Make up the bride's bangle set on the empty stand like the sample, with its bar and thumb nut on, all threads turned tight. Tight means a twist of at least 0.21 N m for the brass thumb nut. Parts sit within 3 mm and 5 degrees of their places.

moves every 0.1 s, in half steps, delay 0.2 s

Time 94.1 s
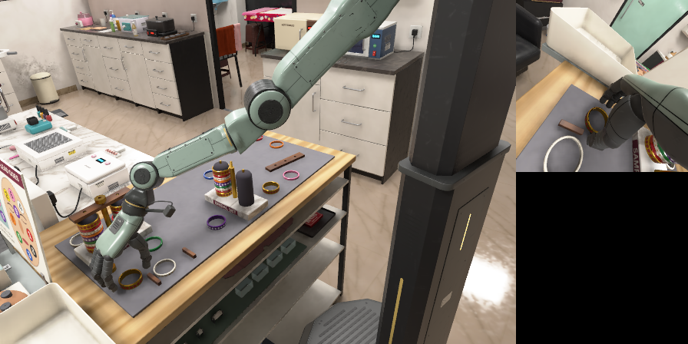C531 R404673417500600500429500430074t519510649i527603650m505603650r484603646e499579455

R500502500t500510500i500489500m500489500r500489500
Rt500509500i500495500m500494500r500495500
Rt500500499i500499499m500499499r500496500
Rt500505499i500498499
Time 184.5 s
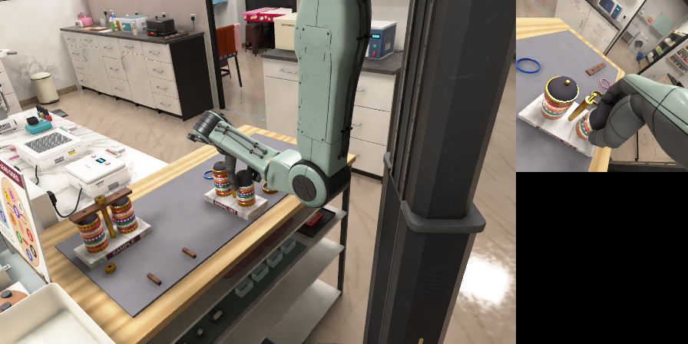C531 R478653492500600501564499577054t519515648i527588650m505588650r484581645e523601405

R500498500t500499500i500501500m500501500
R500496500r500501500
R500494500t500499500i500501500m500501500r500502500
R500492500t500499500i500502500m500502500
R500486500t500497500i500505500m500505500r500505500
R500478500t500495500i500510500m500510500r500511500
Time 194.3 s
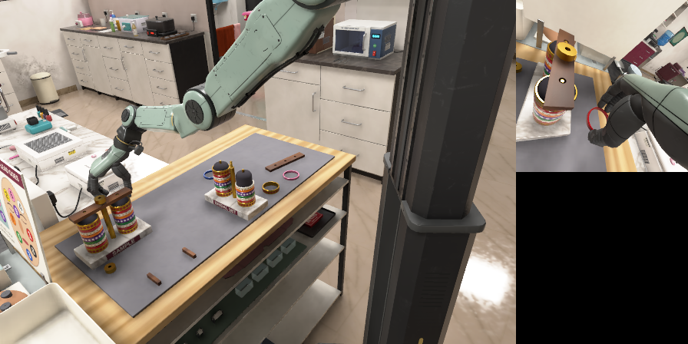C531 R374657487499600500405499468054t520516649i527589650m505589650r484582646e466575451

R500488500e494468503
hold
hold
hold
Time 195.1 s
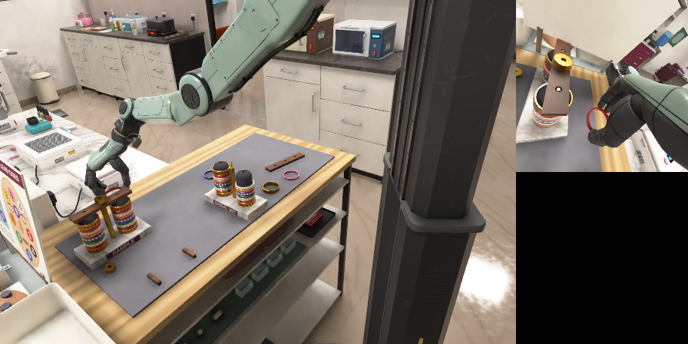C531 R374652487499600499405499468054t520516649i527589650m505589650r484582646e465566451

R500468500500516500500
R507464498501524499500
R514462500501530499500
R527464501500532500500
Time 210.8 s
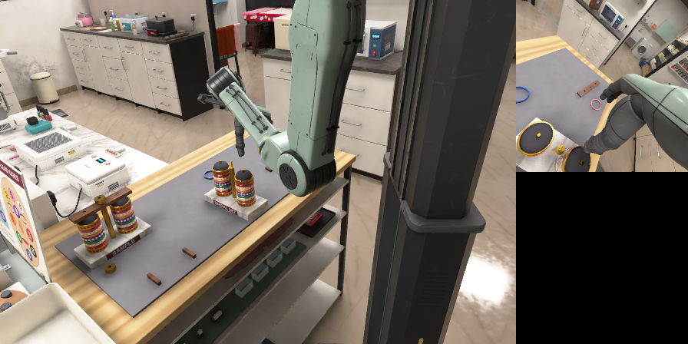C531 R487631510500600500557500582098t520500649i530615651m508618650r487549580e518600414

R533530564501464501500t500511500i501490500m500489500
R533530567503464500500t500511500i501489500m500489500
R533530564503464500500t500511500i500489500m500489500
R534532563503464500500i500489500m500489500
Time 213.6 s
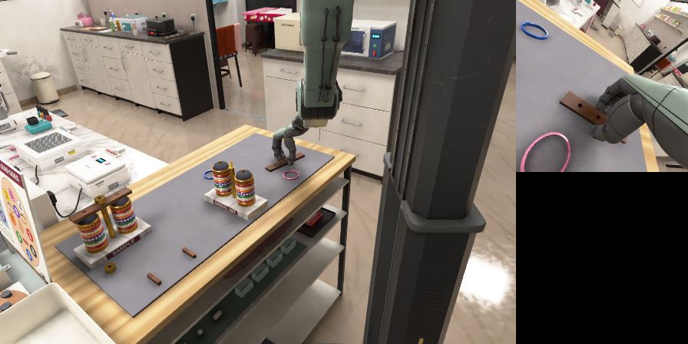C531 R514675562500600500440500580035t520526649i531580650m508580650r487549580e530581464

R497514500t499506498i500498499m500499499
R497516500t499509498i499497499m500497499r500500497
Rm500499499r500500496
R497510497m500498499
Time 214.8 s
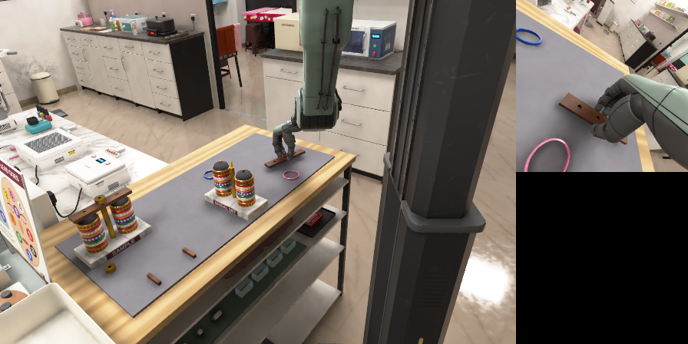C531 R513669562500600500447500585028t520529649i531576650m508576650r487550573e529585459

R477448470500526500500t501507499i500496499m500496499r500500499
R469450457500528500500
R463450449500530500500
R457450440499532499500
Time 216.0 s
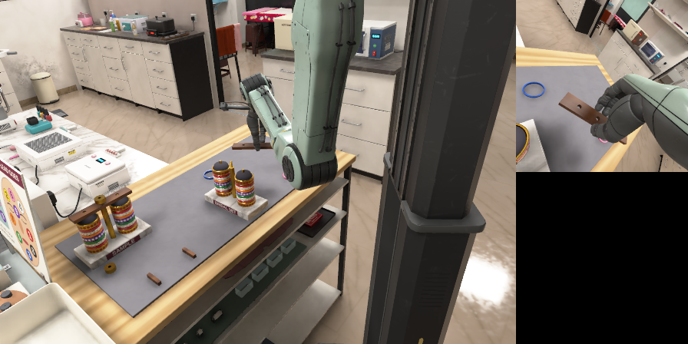C531 R489638527499600501515499599028t520529649i531576650m509576650r487550572e520600418

R447468428497534500500
R446474426497534500500
R447486431497536500500
R455502440497536500500
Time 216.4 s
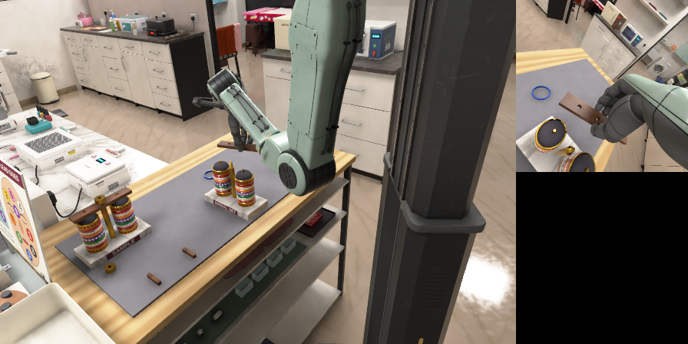C531 R478630511500600502541499591028t520529649i531576650m509576650r487550572e518600415

R468516456497530500500
R482522478497520500500
R494520492496512499500
hold
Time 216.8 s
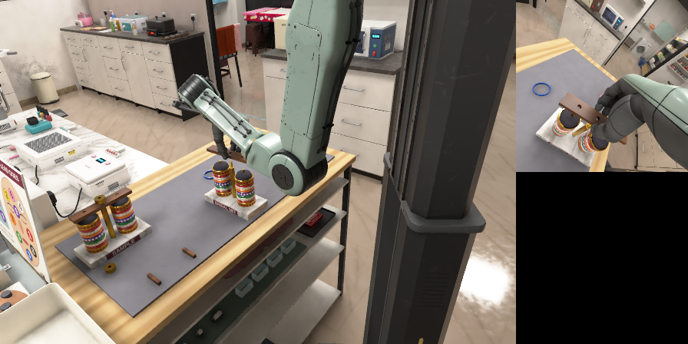C531 R469631500500600502562499578028t520529649i531576650m509576650r487550572e513600415

hold
hold
hold
R501504499503500500500
R501506499504500498500
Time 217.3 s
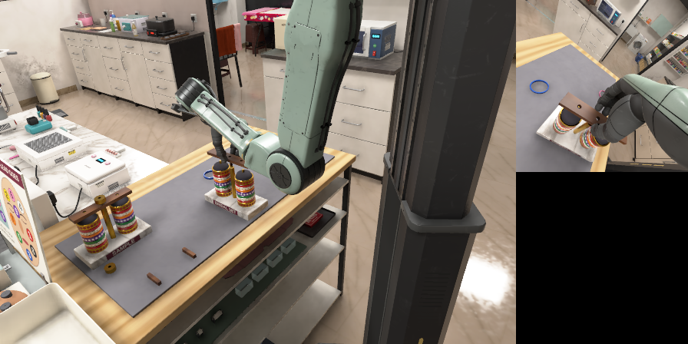C531 R469633499500600500565500576028t520529649i531576650m509576650r487550572e512599416

R501506499
R500506500
R500508500501500501500
R500512500
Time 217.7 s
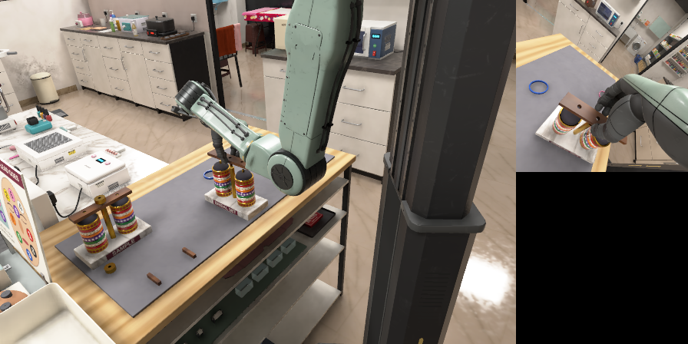C531 R469634499501600502565498576028t520529649i531576650m509576650r487550572e513599415

R501518499
R501520499
R500520500
R500518500
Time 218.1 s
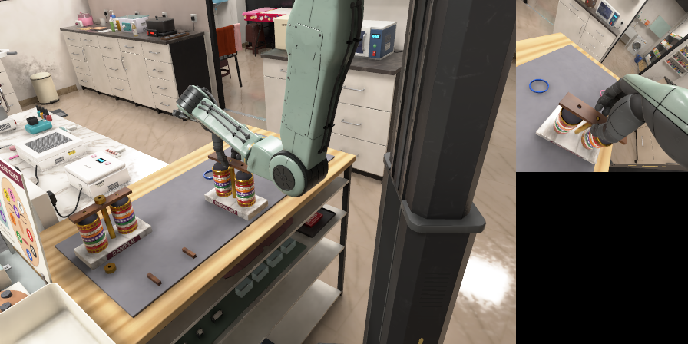C531 R469638499501600503565498576028t520529649i531576650m509576650r487550572e514600414

R500510500
hold
hold
Rt501504499i500498499m500498499
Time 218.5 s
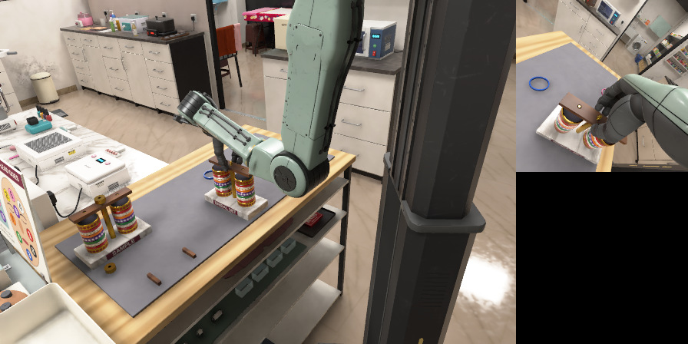C531 R469641499501600503565498576028t520529649i531576650m509576650r487550572e514600414

R500498500t499500500i500499500m500499500
Rt500499500i500501500m500501500
R500496500i500501500
R500494500t500499500i500502500m500502500
R500492500t500499500
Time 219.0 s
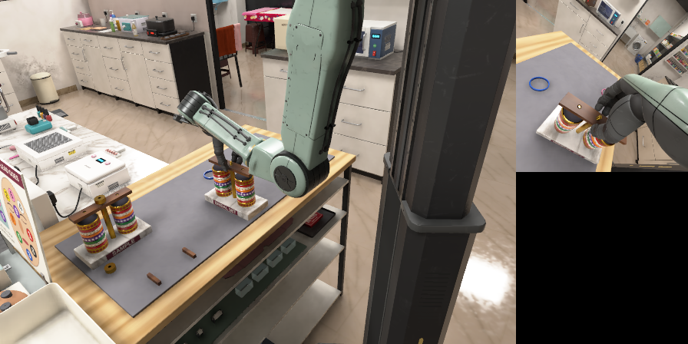C531 R469640499500600503565498576030t520527649i531576650m509576650r487550572e514600414

R500486500t500496500i500506500m500507500r500500502
R500480500500498500500t500494500i500510500m500510500r500499505
R499472499500492500500t500493500i500511500m500510500r500499506
R499466499499484499500t500497500r500499505
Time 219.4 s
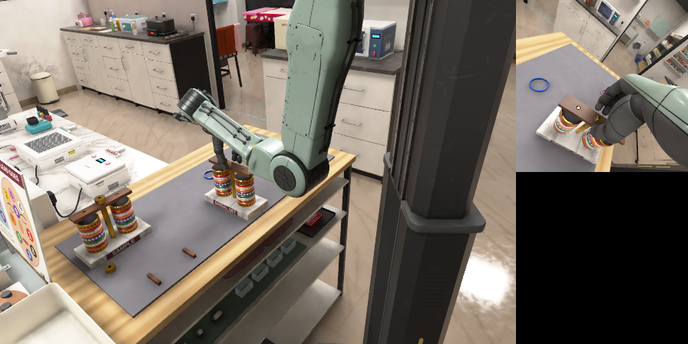C531 R469638499500600503565498576034t520526649i531579650m509579650r487550572e514600414

R494466494499474499500
R487468488500466500500t500502500
R478474479500464500500r500500501
R471484472500464500500
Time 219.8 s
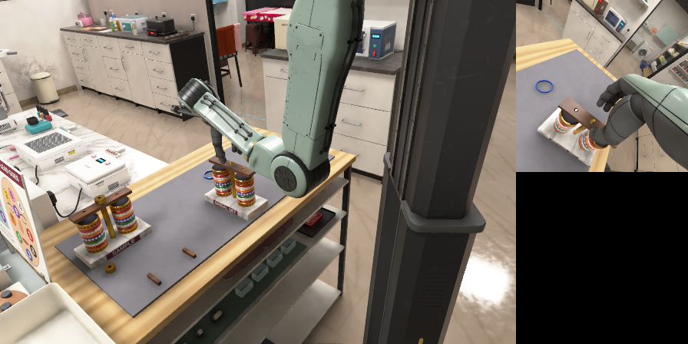C531 R468632499501600502555498584050t520521649i531590650m509589650r487548579e515600413

R465494467500464500500
R461500463500466500500
R461504463500466500500
R462508461499464501500
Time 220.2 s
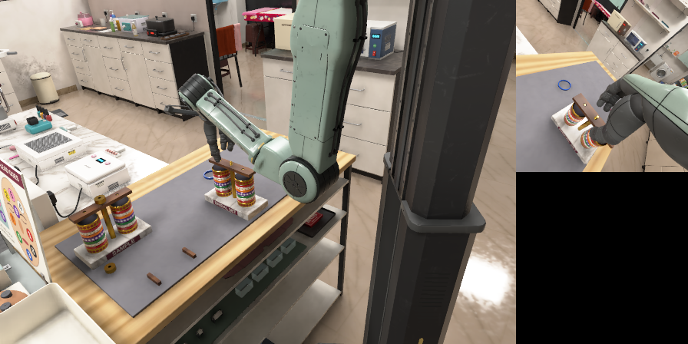C531 R462628493500600502530498595048t520522649i531590650m509589650r487548580e519600409

R462512461499464501500
R465514461499464501500
R466516460499464501500
R465514461500464503500
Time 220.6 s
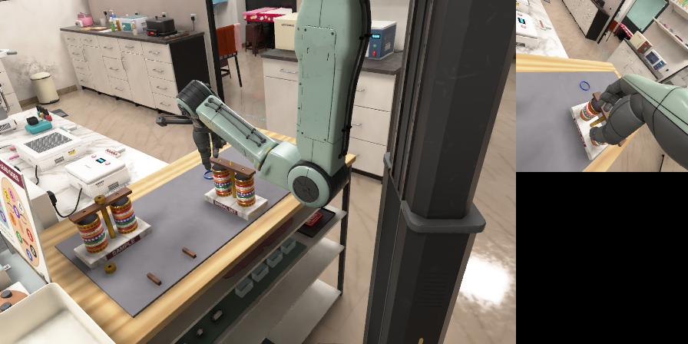C531 R454629485500600502503498600048t520522649i531590650m509589650r487548580e523601405

R466516460499466501500
R468518458499466501500
R469518460500464500500
R469518460500464500500
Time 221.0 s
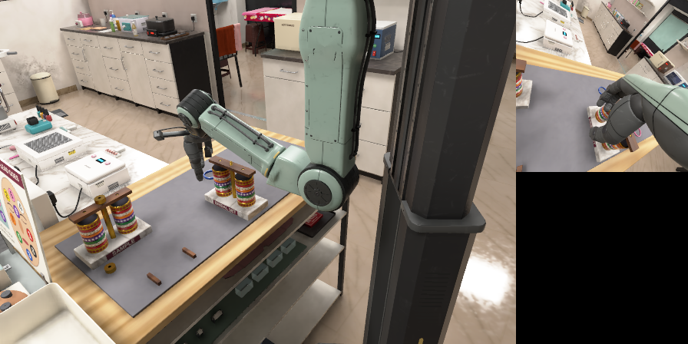C531 R446633476499600502476498597048t520522649i531590650m509589650r487548580e528601402

R469518460499464501500
R471520458499464501500
R472520457499466501500
R471518458499466501500
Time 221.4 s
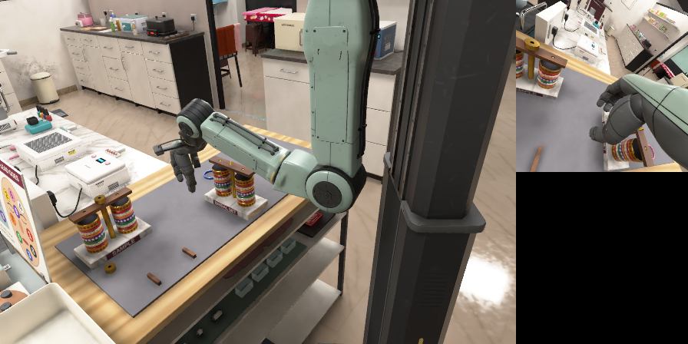C531 R439637467499600502450498587048t520522649i531590650m509589650r487548580e531601400

R471518458499464501500
R471518458500464500500
R471518458500464500500
R471518458499464501500
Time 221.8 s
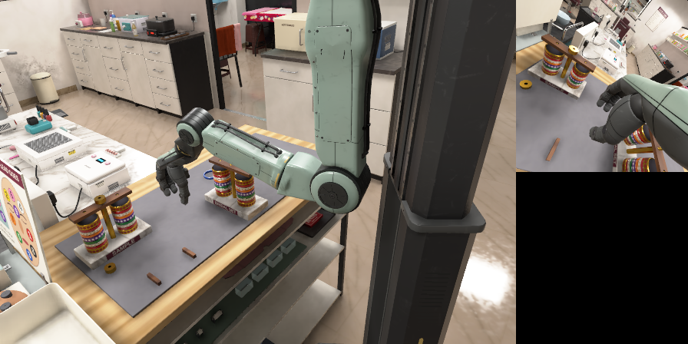C531 R432641457499600501429498570048t520522649i531590650m509589650r487548580e533600400

R471520458499464501500
R469518460499464501500
R468518461499466501500
R466518463499466499500
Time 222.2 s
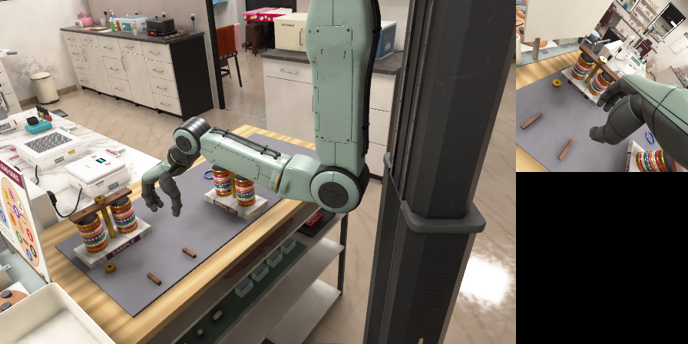C531 R426645448499600501412498548048t520522649i531590650m509589650r487548580e532600400

R465518464499464499500
R461518466499464501500
R459520467499464501500
R458520471499464501500
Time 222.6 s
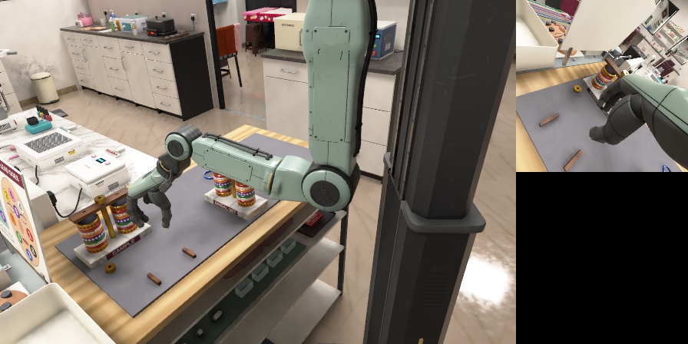C531 R418649439499600501403499523048t520522649i531590650m509589650r487548580e528601402

R457520476500464500500
R454520479500466500500
R451522482500466500500
R453522486499464501500
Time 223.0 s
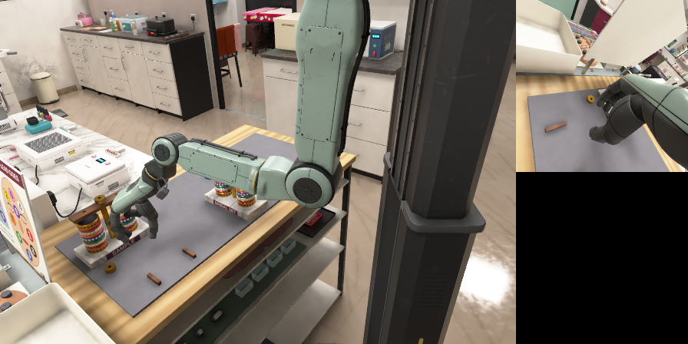C531 R409654433499600500400499495048t520522649i531590650m509589650r487548580e519601406

R453524489499464501500
R453526491500464500500
R455526493500466500500
R456528494500466500500
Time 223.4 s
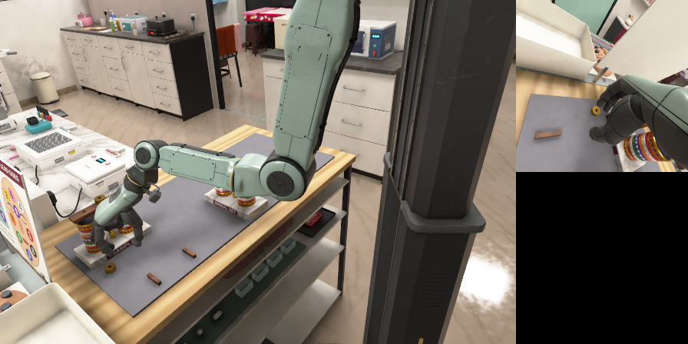C531 R399659429499600500405499468048t520522649i531590650m509589650r487548580e506599411

R463530498500464500500
R470528499499464501500
R480526501499466501500
R489522500500466500500
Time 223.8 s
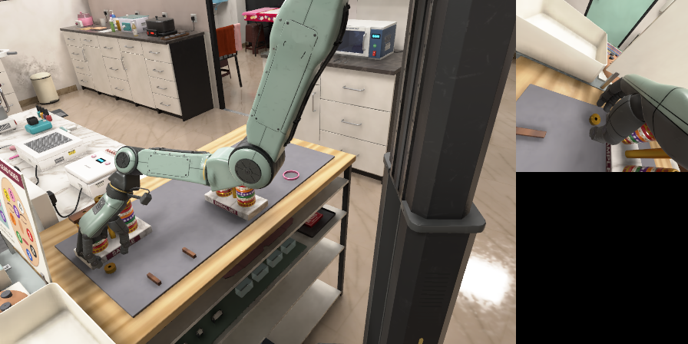C531 R389666428500600500418500443048t520522649i531590650m509589650r487548580e490594418

R496514499500474500500
R499508499500484500500
hold
hold
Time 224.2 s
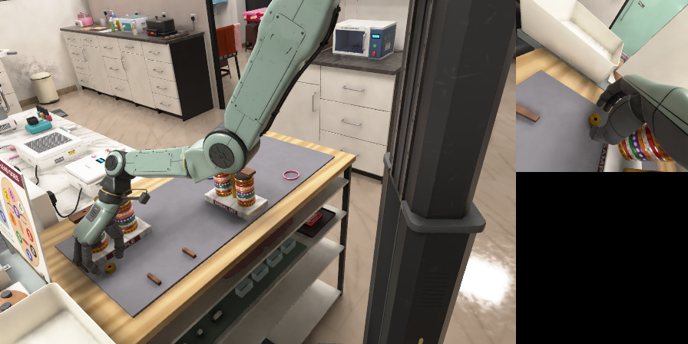C531 R386670428499600500434499425048t520522649i531590650m509589650r487548580e479588423

hold
hold
R500518500t500503500i499497500m499498500
R500532500t500506500i499493500m499494500
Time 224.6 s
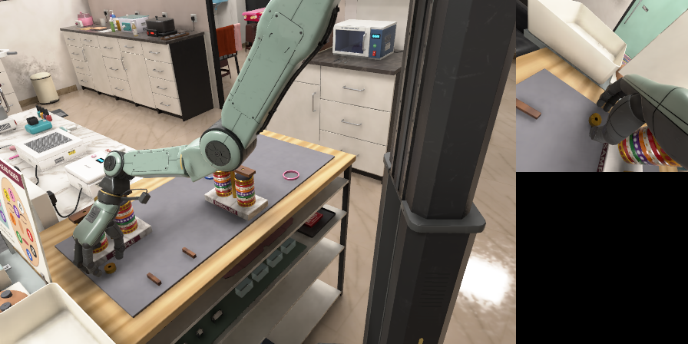C531 R386671428499600500436499423048t520522649i531590650m509589650r487548580e478587423

R500524500t500509500i500490500m500491500
R500508500t499511500i500489500m500489500
R500504500t499513500i500489500m500489500
R500504500t499512499m500494499
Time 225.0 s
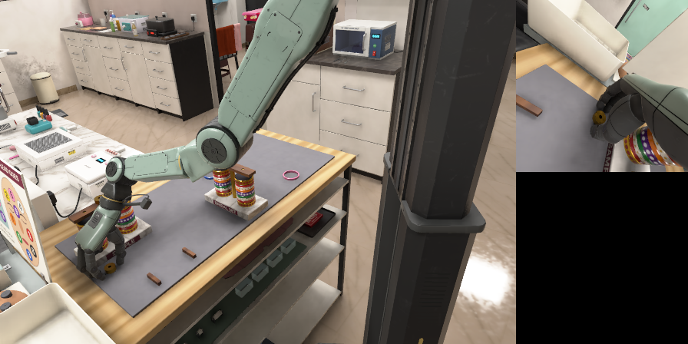C531 R386675428500600499436499423038t520527649i531584650m508584650r487548580e476586424

Rt499509499i500495500m500495500
Rt500506498i500497499m500498499
R499502499t500510497i499495498m500497499r500500498
Rt500515496i499494498m500496498r500500496
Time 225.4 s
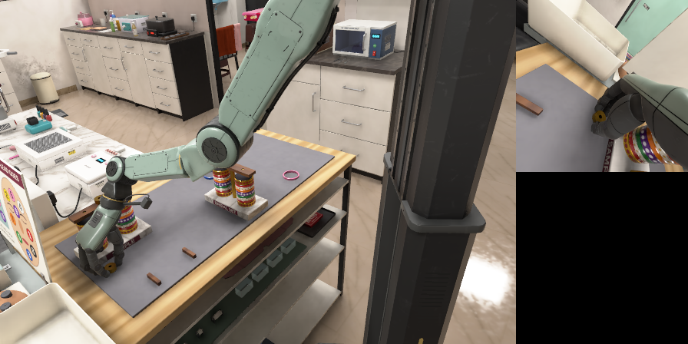C531 R386675428500600500436500423023t520532650i531575651m508575650r487548580e475586424

R499496499t501515496
R500488500i499494498m500495498r500500496
R501468501500502500500r500500497
R506450503500506500500t501512497r500500497
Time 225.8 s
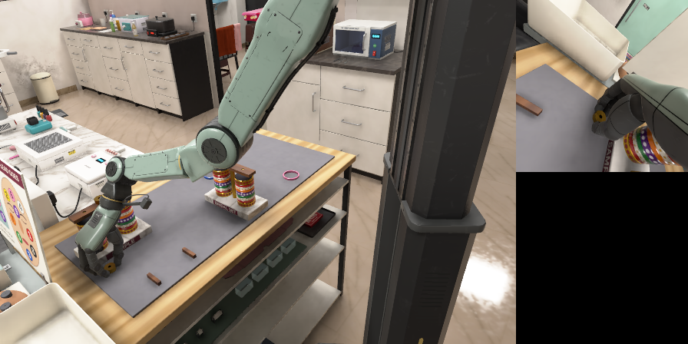C531 R386675428500600500436500423021t519534649i531574651m508575650r487548576e476586424

R520440511500508500500i499493498r500501497
R534436519500508500500
R549438530499510499500r500501497
R565442539499512499500
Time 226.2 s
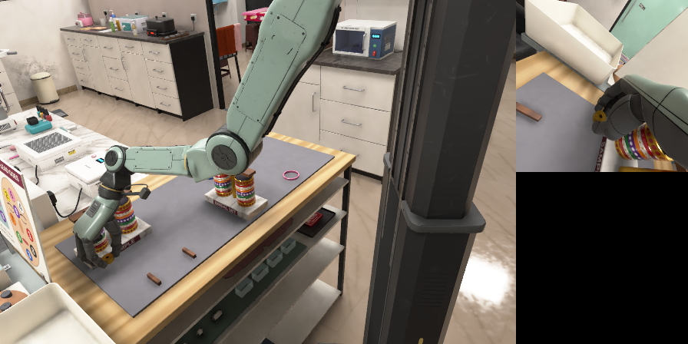C531 R388665429499600500433500426021t519534649i531574650m508575650r487549572e482590422

R578448549499512499500t502512497r500501497
R585454553499510499500
R586460557500510497500
R587464560501512499500r500502499
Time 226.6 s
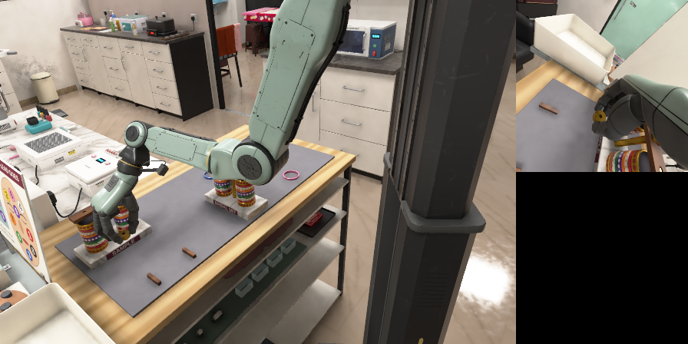C531 R401652437499600500427499432021t519534649i531574650m508575650r487550569e496595420

R585468561501512499500
R584468563500512497500
R582468567500512497500
R581470569500510497500
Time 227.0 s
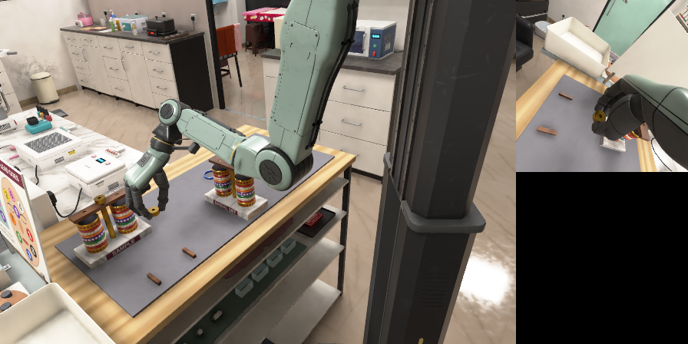C531 R420644450498600500421499438021t520534649i531574650m509575650r487552567e508598418

R578470571500510497500
R576470574500512497500
R574470576500512497500
R573470577500512497500
